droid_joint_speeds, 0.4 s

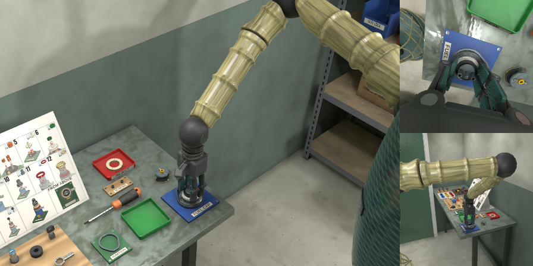R joints 101 51 44 113 81 53 8, 627 -286 56, 0 0 -100, 82 -58 0, 44. Torso joints 809. Camera 411 780 1201, 14 -75 -64, -98 -22 4

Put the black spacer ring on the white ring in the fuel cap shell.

[0.00, 0.00, 0.00, 0.00, 0.00, 0.00, 0.00, 0.51, 0.000]
